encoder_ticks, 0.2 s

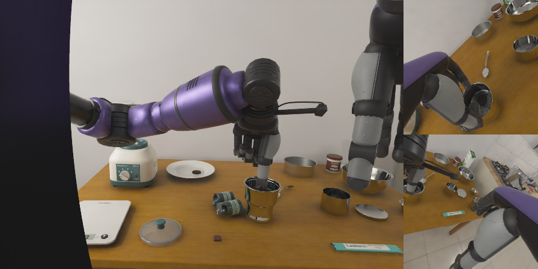R joints 103 40 -82 132 67 -97 90, 612 -159 314, 0 0 -100, 100 0 0, 168, tips 26 -19 216, 37 182 218, 7 183 219, -22 184 213, -49 181 180. L joints 65 20 -63 105 26 -116 90, 780 146 128, 0 0 -100, -83 -55 0, 25, tips 29 -46 195, 29 -118 198, 11 -76 130, -17 -71 116, -37 -68 104. Torso joints 410. Camera 138 -232 439, 68 69 -23, 72 -70 3
3218,2498,1120,3556,2807,944,3070,168,26,-19,216,37,182,218,7,183,219,-22,184,213,-49,181,180,2793,2275,1333,3238,2341,723,3074,25,29,-46,195,29,-118,198,11,-76,130,-17,-71,116,-37,-68,104,410

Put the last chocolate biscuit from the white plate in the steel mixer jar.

3217,2498,1120,3556,2806,944,3070,168,26,-18,216,37,182,218,7,183,219,-22,184,213,-49,181,180,2835,2315,1317,3251,2397,736,3081,26,29,-45,195,29,-119,198,11,-76,130,-17,-71,116,-37,-68,104,411
